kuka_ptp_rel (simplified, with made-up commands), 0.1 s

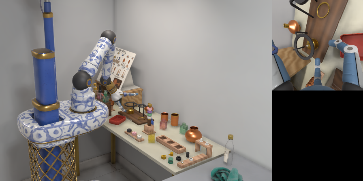R joints -22 46 17 126 -113 40 -23, 477 178 77, 55 -14 -83, -79 23 -56, 120, tips 0 -118 121, 37 21 147, -37 21 147. Torso joints 495. Base. Camera -832 -1779 996, 55 77 -32, 82 -58 1

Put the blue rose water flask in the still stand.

PTP_REL {A1 1.71, A2 -2.66, A3 0.00, A4 3.50, A5 -1.12, A6 -0.37, A7 1.93}
GRIP(118.5)
